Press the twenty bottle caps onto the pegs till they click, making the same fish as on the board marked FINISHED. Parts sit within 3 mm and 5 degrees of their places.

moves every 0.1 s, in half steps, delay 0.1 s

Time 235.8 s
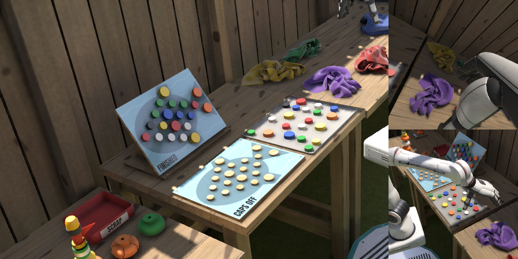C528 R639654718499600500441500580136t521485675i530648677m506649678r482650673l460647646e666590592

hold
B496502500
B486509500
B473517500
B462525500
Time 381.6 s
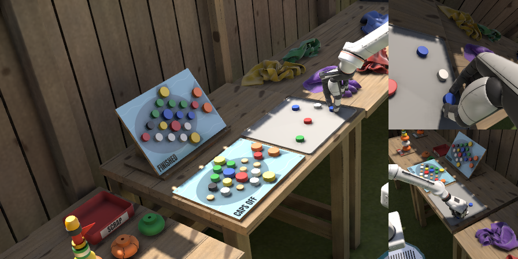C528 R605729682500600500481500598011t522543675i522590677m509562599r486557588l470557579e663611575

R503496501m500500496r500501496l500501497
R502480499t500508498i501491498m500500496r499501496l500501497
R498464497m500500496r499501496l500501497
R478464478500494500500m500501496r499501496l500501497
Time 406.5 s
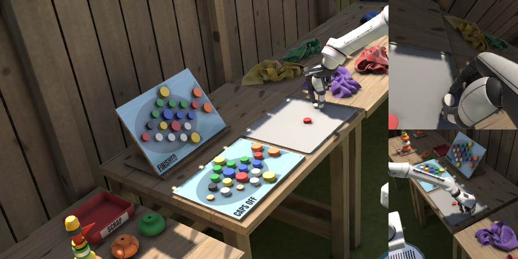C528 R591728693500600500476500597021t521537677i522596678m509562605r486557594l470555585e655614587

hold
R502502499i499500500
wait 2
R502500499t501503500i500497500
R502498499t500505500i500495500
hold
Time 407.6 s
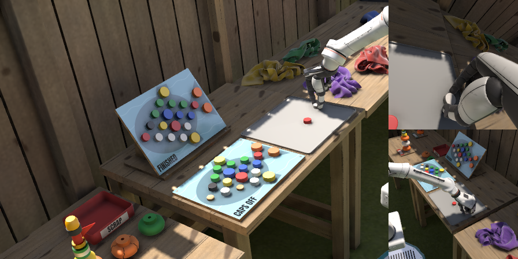C528 R591729693500600500476500597012t521543677i521591678m509562605r486557593l470555584e655614587

R502494499i502489497m500500495r500500496l501501496
R502480499t501513497i502489497m500500495r500500496l501501496
R498464494t501511497m500500496r500500496
R482464473500494500500i501490497m500500496r500501496l500501497
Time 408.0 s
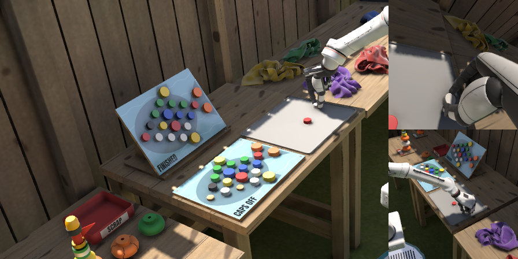C528 R591727693500600500477500597011t521543676i522589678m509562599r486557589l470556580e655614587

R465474449500488500500t501509498i501491498m500500496r500501496l500501497
R452482429500482500500i501492498m500500496r500501496l500501497
R444484417500480500500m500500496r500501496l500501497
R441486412500478500500t501508498i501493498m500501496l500501497
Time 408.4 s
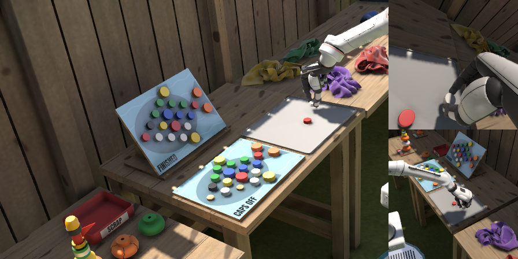C528 R583721681500600501467499594011t521544676i522590678m509562593r486558583l470558575e658612579

R440488410498478501500t501507498i500493498r499501497
R440490410497480502500t501506499i500494499m500501498r499502498
R438492409496478501500m500501500r499502499
R438492412497478499500t501508498i501492498
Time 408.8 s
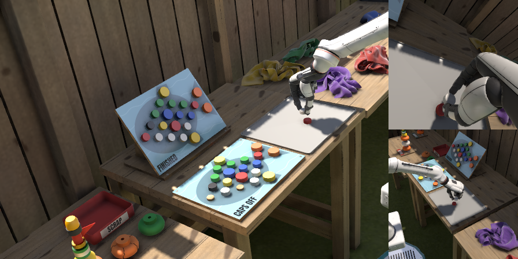C528 R570719662500600501453499588012t522543676i521590678m509563590r486560580l469559573e661611573

R438492412498478501500t501506499i501493498
R440494411497478502500t501504499i501495498m500500501r500500501l501500501
R440496410497478502500t500503499i500496499m500499503r500500503l501499503
R437496410497478502500i500497499m500499504r500499504l501499504
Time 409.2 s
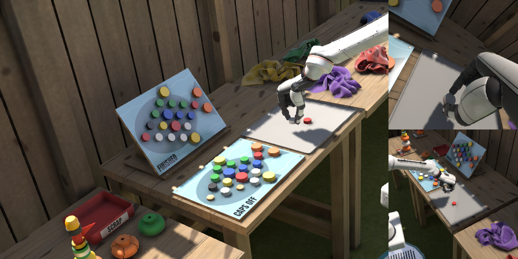C528 R556717643501600501439499579012t522543677i522590678m510564590r486560581l469559573e661611571

R438498412498478501500t500507499i501494499
R439498413498478501500t501510498i502490498m499500500r500500499l501500500
R440498410497478502500t501512497i502488497m500501498r500501497l500501498
R438498409497478502500t501510497i501489497m500501497l500501497
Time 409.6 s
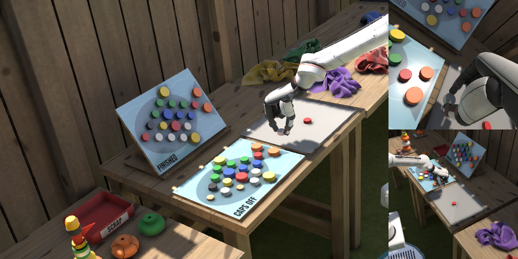C528 R544717627501600502429499570011t522544677i522590678m509563593r486559584l469558576e659611571

R440500410498478501500t500507498i500492498m500501497r500501497
R441500412498478501500t500505499i500494499m500500499
R438500412497478502500t500505499i501495499m500500501r499500500l501500500
R439502413497478502500t501504499m500499502r500500502l501499501
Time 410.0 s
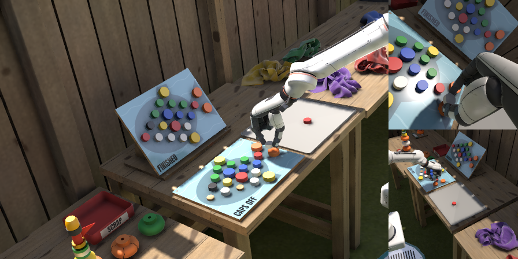C528 R529717605501600502417500556012t521543677i521590678m509564590r486560580l469559573e651612570

R441502412497478502500t501503499i501496499m500499503r500499503l501499502
R440502410498478501500i500497499m500499504r500499503l501499503
R439502413498480501500t500502499i500498499m500500505r500499504l501499504
R439506413497480502500t500505499i500495499r500499503
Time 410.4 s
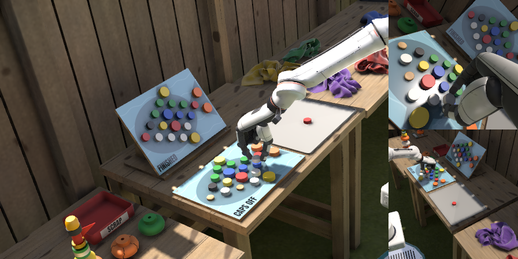C528 R518717589501600501410500544012t522543676i522590678m510562593r486559583l469558575e645614569

R440506415497478502500t500508498i501492498m499500501r499500500l501500500
R452508429498482501500t501512498i502488497m500501497r500501497l500501497
R464506447498486501500t501512497m500500496r500501496
R481504472m500500496r500501496l500501497
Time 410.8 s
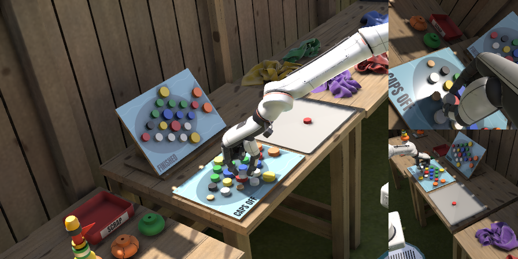C528 R504719570501600501404501529011t522544676i522590678m509563594r486559584l469558576e633618566

R494500492498498504500t501509497i501490497m500501496r500501497l500501497
Rt501508498i501491497r499501497
Rt501507499i501492498
R501502502t501510498i501490498
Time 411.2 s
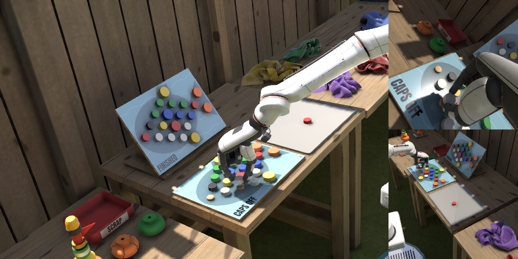C528 R503719567500600501404500527012t522544676i522590678m509564590r486560580l469559573e633618566

R501516502t501512497i501489497
R502530503
R504534502t500509498i501491498m500500499
R503526501t500507498i501492498r500501499
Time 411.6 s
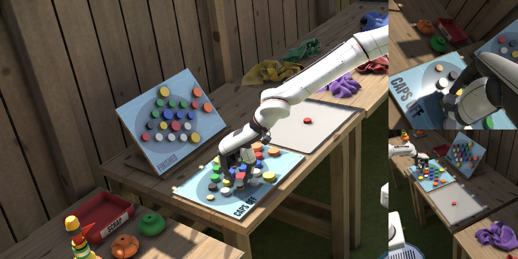C528 R503724568500600500404500527011t522544676i522590678m510564590r485560580l469559572e631619566

R502514499i501493498
Rt501506499m500500501r500501500
Ri501494499m500500502r500500501l501500501
Rt501510498i501491498
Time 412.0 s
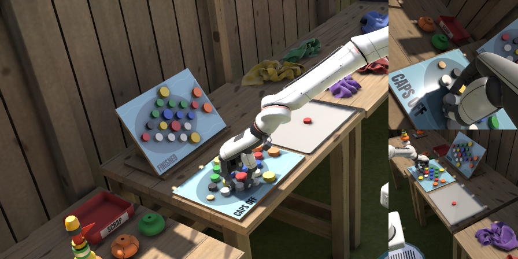C528 R503727568500600500404499527012t521543677i522590678m510564589r485561579l469559572e630619566

Rt501508498i501492498
Rt500502499i500497499m500500499r500500499l500500499
R501498502t500499500i500501500
Rt500498500
Rt500498500i500502500
Rt500497500i500503500
R503494501t500496500i500504500
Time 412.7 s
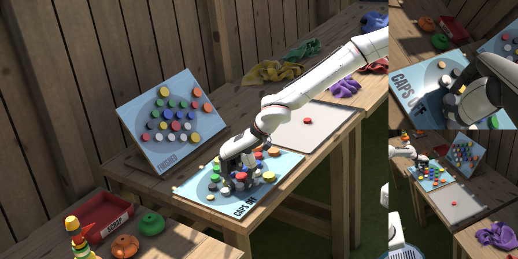C528 R503727568500600500404500527015t521541677i522592678m510564589r486561579l468559572e630619566

R503478501t500496500m500500503r500499502l500499502
R505464504m500499507r500497504
R520468525500506500500i500501500m499499508r500498509l501498507
R539478551500514500500m499501506r500499506l501499504
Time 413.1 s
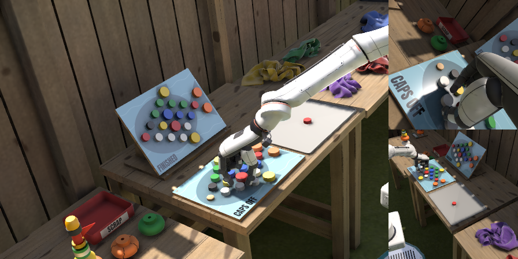C528 R503723568500600500404500527021t521537677i522595678m510563592r486559581l468558574e632618566

R556488573500518500500m499502505r500499504l502498508
R564488584500520500500m500501505r500500503
R567490588500522500500m500500503l501499505
R567492588501522497500m500500503r500500503
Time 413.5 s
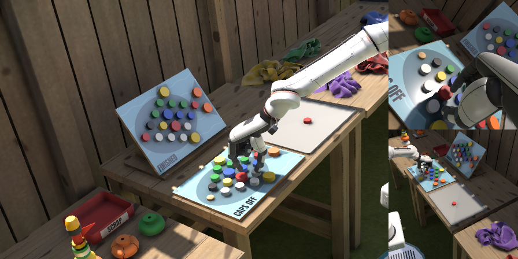C528 R513720582499600500408499539022t521537677i522596678m509564600r486557588l470556582e641615569

R568494589501522497500m500500502r500500503l500500502
R569496591502522499500m500500502r500500503
R568496589502524499500m500499502r500500503
R568496589502524499500
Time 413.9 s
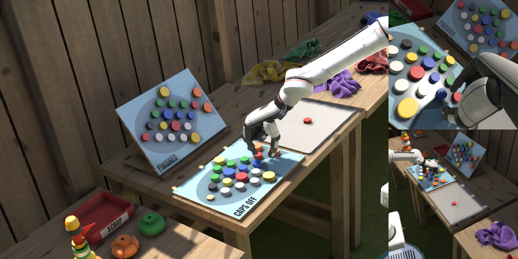C528 R529719603499600499417499555022t521537677i522596678m509563603r486558593l469556585e654612571

R568498589503522498500m500499502
R569500591502522496500m500499502
R568500589501522497500
R568502589502522499500
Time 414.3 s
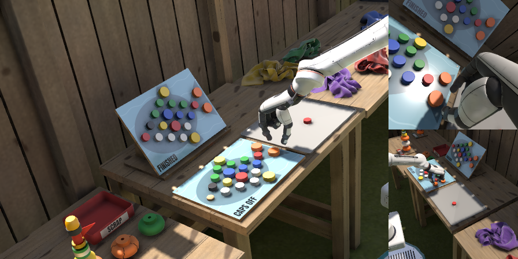C528 R542719620499600499426500567021t521537677i522596678m509562605r486557594l469556585e659611571

R568502589502522499500
R568504589503524498500
R569506591503524498500
R567508588502522499500
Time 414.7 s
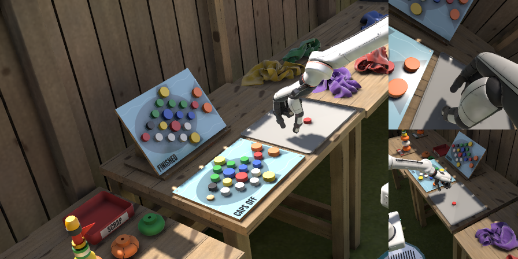C528 R556719639499600499438500578021t521537677i522596678m509561605r486557594l469556585e662611571

R567510588502522499500
R565512586503522498500
R555514574503518498500
R541512554502514499500
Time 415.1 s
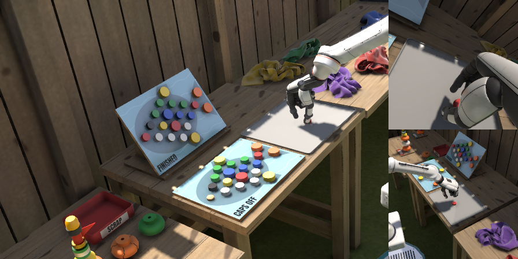C528 R570722657499600499451500587021t521537677i522596678m509561605r486557594l469556585e662611572

R522508529
hold
R501498502
hold
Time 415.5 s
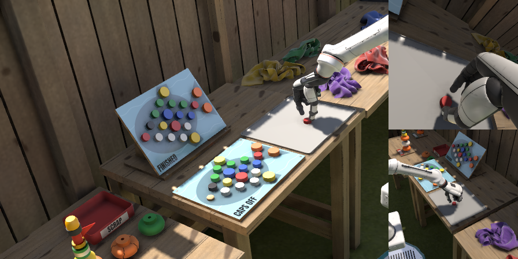C528 R575724665499600499457501590021t521537677i522596678m509561605r486557594l469556585e661611574

R502500499
R502512499
R503524501
R503526501
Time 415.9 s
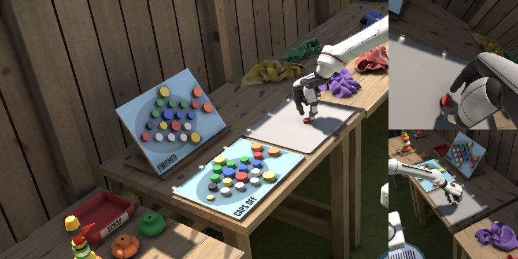C528 R576725665500600500457500590021t521537677i522596678m509561605r486557594l469556585e660611575

R502518499
R502508499
hold
hold
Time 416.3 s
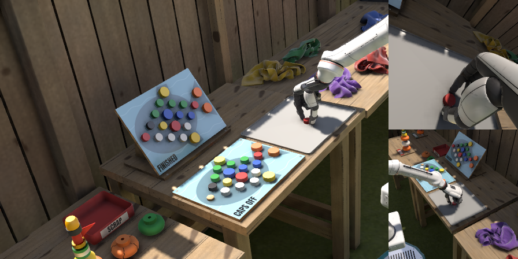C528 R576729665500600500457500590021t521537677i522596678m509561605r486557594l469556585e659612576

R502500499t501505500i500495500
R502498499
Rt500505500i500494500
Rt499500500i500498500
Rt500504499i500494499m500500499r500500498l501500499
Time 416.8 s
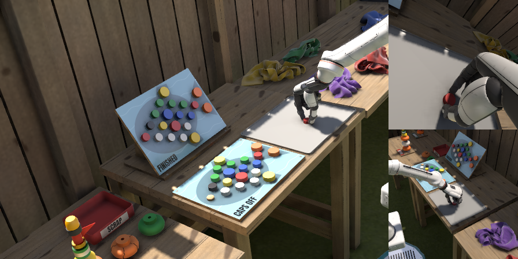C528 R576729665500600500457500590014t522541677i522592678m509561605r486557594l469556585e659612576

Rt501510498i501489497m500500496r500500496l501500496
Rt501513497i501487496m500499495r500500496
R502494499m500500495r500500496l501501496
R502480499t501512497i502489497m500500495r500500496l501501496
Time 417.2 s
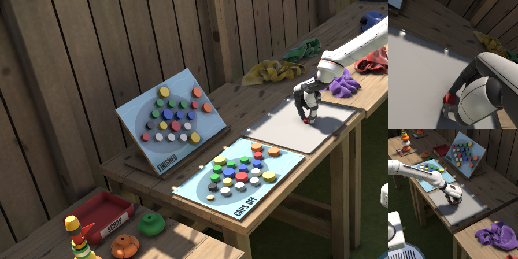C528 R576729665500600500457500590011t521543676i522589678m509561602r486557591l470556582e659612576

R498464497m500500495r500500496
R480464477500496500500m500500496r500501496l500501497
R460474455500490500500m500500496r500501496l500501497
R442482435502484499500m500500496r500501496l500501497
